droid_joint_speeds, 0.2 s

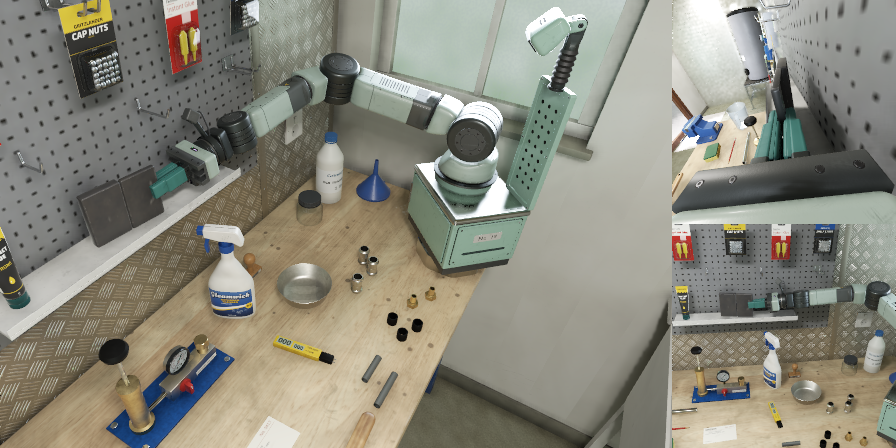R joints 40 78 81 82 -154 1 -103, 742 86 392, 77 62 -12, 63 -78 0, 8. Camera 623 899 940, -22 -74 -63, -97 25 5

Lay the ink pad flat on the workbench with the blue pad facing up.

[0.03, -0.16, 0.04, 0.17, 0.08, 0.13, 0.06, 0.94]
